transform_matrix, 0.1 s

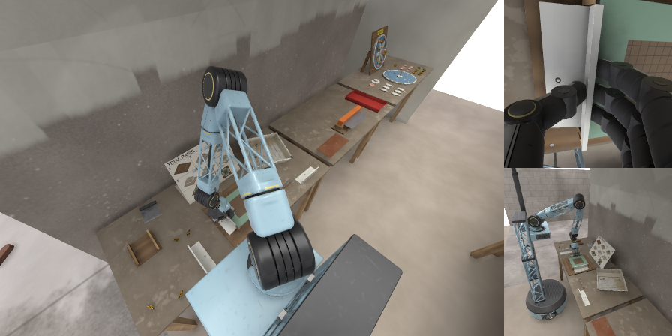R 464 -78 79, 1 -24 -97, 4 -97 24, 0, tips 0 -12 175, 30 10 177, 0 8 177, -30 7 177. Base. Head -43 50. Camera -3 151 1082, 47 -44 -77, -68 -73 0
matrix: 0.999 0.042 0.009 0.464 0.043 -0.969 -0.244 -0.078 -0.002 0.244 -0.970 0.079; gripper: 0.000; thumb: 0.000 -0.012 0.175; index: 0.030 0.010 0.177; middle: 0.000 0.008 0.177; ring: -0.030 0.007 0.177
base: 0.000 0.000 0.000
head: -0.748 0.872

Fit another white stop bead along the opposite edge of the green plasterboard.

matrix: 0.999 0.041 0.011 0.464 0.042 -0.948 -0.315 -0.074 -0.002 0.315 -0.949 0.077; thumb: 0.000 0.005 0.167; index: 0.030 0.002 0.174; middle: 0.000 -0.002 0.173; ring: -0.030 -0.002 0.174
